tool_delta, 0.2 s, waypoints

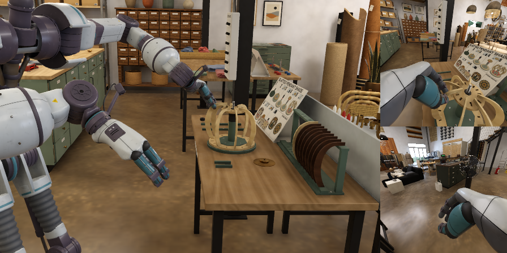R -73 374 844, 52 82 23, 48 -6 -88, 14, tips 21 41 153, 34 75 155, 9 75 155. L 115 412 1742, 60 80 6, 2 6 -100, 0, tips 21 -47 154, 30 -68 154, 6 -67 153. Base. Camera 1437, 1 29 96, 100 -2 0

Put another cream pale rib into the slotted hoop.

R500500500500500500499t500500500i500500500m500500500 L497499505500501500499t500488496i500505498m500506497 B500500500
